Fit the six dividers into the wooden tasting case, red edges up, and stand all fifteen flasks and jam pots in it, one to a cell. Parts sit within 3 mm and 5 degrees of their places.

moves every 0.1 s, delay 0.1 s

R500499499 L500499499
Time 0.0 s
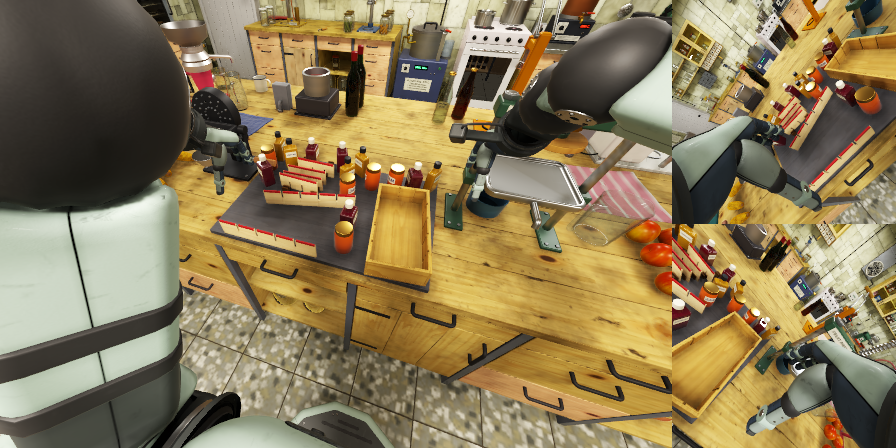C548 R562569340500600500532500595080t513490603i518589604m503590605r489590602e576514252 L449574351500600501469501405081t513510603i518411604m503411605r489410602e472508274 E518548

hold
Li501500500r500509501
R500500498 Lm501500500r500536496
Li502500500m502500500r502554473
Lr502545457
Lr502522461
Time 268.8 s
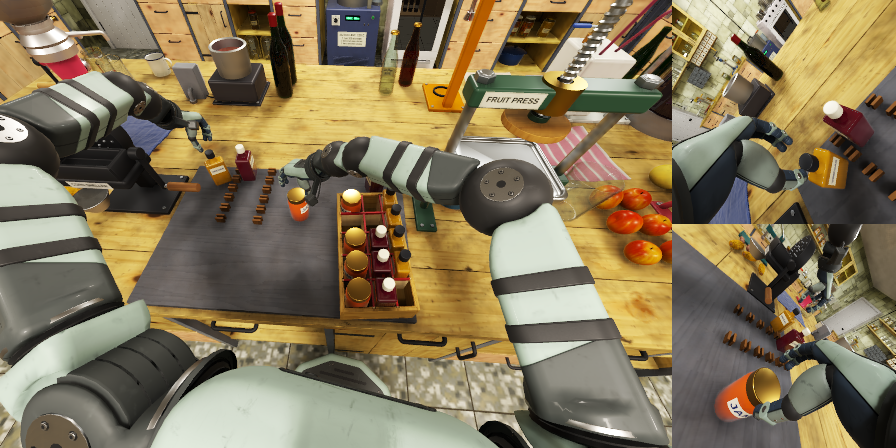C556 R474624362486599510419483556062t513502605i520577605m505577605r491534555e548558297 L405611396501600501493501400036t512485605i520437606m506437606r492466555e407545303 E513556

R501509498t500501500i500499500m500498500
R501507498t500504500i500496500m500495500
R501504498
Rt500504500i500496500m500495500
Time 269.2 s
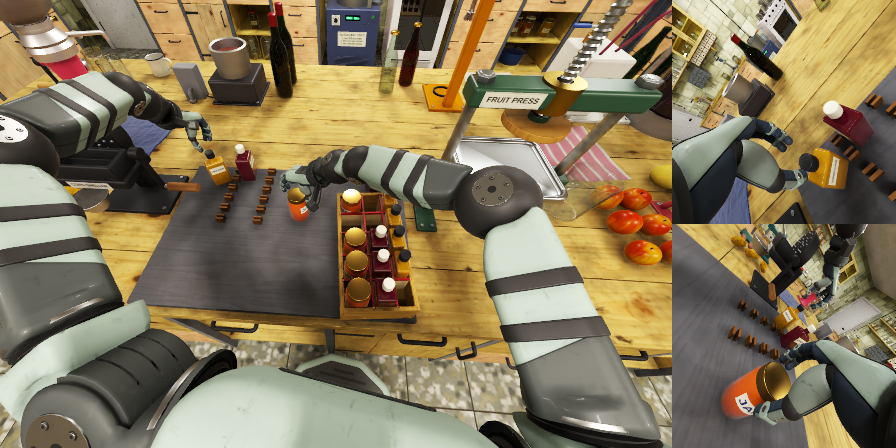C556 R474628362486599511419483555056t513505605i520574605m505573605r491534555e548560297 L405611396501600501493501400036t512485605i520437606m506437606r492466555e407545303 E513556

Rt500504500i500496500m500495500
Rt500504500i500496500m500495500
Rt500504500i500495500m500495500
Rt500504500i500495500m500498500
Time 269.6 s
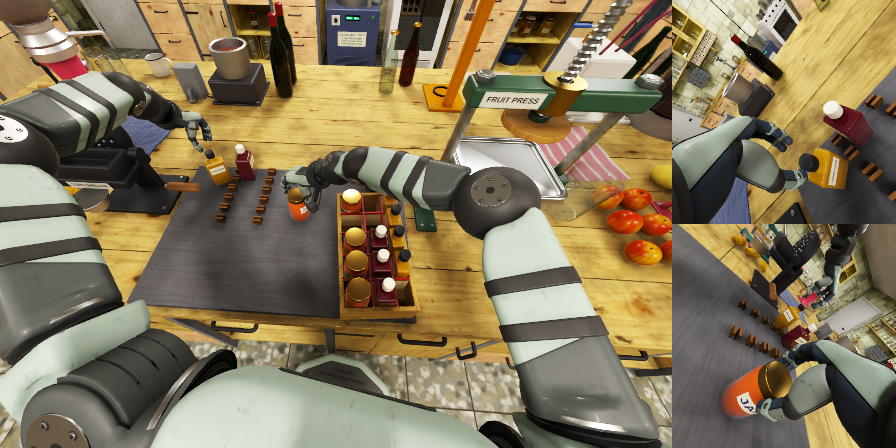C556 R474628362486599511419483555047t513508605i520569605m505568605r491534555e548560297 L405611396501600501493501400036t512485605i520437606m506437606r492466555e407545303 E513556

Rt500499500i500495500m501500500
Rt500503500i500499500m500498500
Rt500509499i500497500m500495499r500500498
Rt501516498i499495499m500493498
Ri499494499m500493498r500500497
R500497499t501515498i499492499m500491498
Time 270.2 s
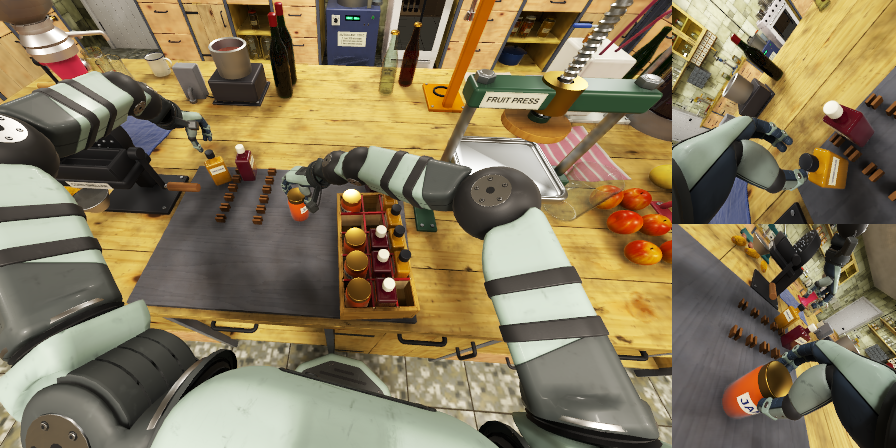C556 R474629362487599511419483555045t513510604i520568605m505567605r491534553e548560297 L405611396501600501493501400036t512485605i520437606m506437606r492466555e407545303 E513556

R500489499r500500498
R501479498r500500498
R504468497t501515498r500500498
R507460495500499500500
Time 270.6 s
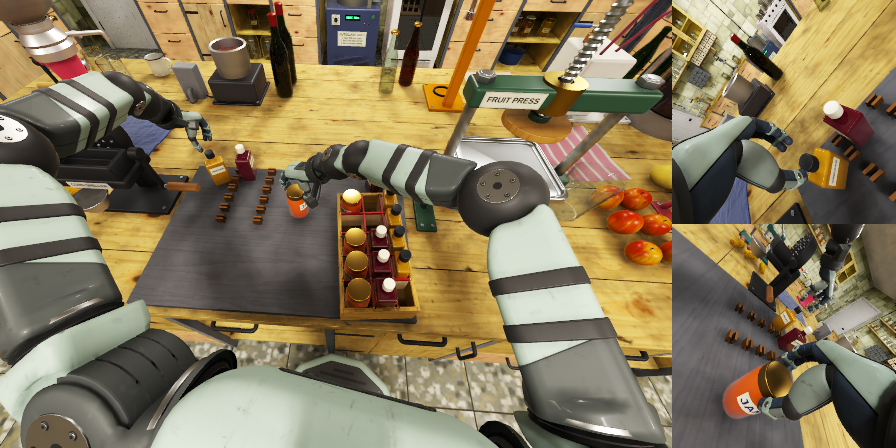C556 R474621361487599511419483555045t513510604i520567605m505567605r491534551e549555296 L405611396501600501493501400036t512485605i520437606m506437606r492466555e407545302 E513556

R518457490500496500500r500501498
R531460484500494499500e532475491
R541466479499493499500e539477488
R545471477499491499500r500501498
